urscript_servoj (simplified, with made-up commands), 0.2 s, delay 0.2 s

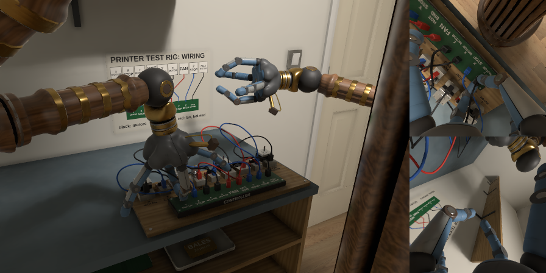R joints 91 40 -108 116 118 -43 -77, 583 -77 278, 33 94 0, 0 0 100, 23, tips 0 -21 178, 146 0 157, 0 21 179, -146 0 157. L joints 70 57 -121 130 49 -81 69, 415 138 42, 1 -20 -98, -100 0 -1, 4, tips 0 11 177, 139 0 161, 0 -13 178, -143 0 159. Torso joints 486. Base. Camera -176 386 451, 82 -44 -37, -47 -88 1
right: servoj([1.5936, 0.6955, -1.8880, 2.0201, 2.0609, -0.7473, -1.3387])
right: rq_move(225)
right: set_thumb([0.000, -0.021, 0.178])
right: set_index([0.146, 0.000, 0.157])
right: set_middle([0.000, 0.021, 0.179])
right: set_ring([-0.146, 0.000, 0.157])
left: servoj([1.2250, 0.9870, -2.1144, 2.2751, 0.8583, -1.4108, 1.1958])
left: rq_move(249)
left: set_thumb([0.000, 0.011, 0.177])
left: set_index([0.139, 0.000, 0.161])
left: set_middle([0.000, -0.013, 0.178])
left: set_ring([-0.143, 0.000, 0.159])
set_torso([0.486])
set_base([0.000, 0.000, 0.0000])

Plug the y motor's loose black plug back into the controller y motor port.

right: servoj([1.5921, 0.6960, -1.8866, 2.0204, 2.0607, -0.7467, -1.3370])
right: set_index([0.147, 0.000, 0.157])
right: set_ring([-0.146, 0.000, 0.158])
left: servoj([1.2247, 0.9830, -2.1228, 2.2638, 0.8517, -1.4045, 1.1926])
left: rq_move(255)
left: set_thumb([0.000, -0.018, 0.155])
left: set_middle([0.000, 0.033, 0.138])
left: set_ring([-0.142, 0.000, 0.159])
set_base([0.000, 0.000, 0.0001])
